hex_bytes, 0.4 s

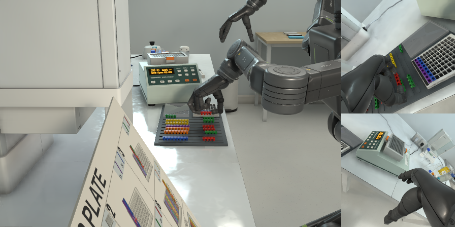R 266 220 1630, 0 100 0, -100 0 4, 96, tips 15 -12 123, 21 106 124, 4 106 125, -13 107 122, -28 104 102. L 105 399 1195, 0 100 0, 100 0 -6, 19, tips 17 -23 107, 17 -69 108, 6 -44 69, -10 -41 61, -21 -40 56. Base. Camera 1280, 0 31 95, 100 1 0

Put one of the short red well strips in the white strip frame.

7F2808807800800800000800800800800800800800800800800800800800800800B197658207FF8007F3D5A800800800800800800800800800800800800800800800800800800
